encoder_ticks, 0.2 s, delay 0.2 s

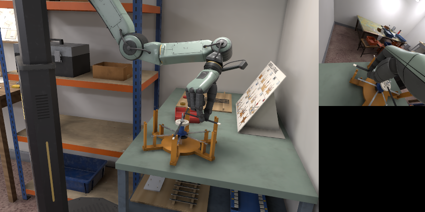R joints 46 28 70 -41 -111 117, 349 -486 149, -4 -18 -98, -98 -17 7, 0, tips 20 46 148, 22 67 150, 8 54 76, -14 51 67. Torso joints 820. Base. Camera -207 -1142 470, 47 82 -32, 87 -49 3
2568,2366,2845,1576,782,3376,0,20,46,148,22,67,150,8,54,76,-14,51,67,820,0,0,2048

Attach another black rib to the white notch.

2570,2366,2806,1589,808,3407,0,22,58,144,24,56,146,8,54,76,-14,51,67,820,0,0,2048
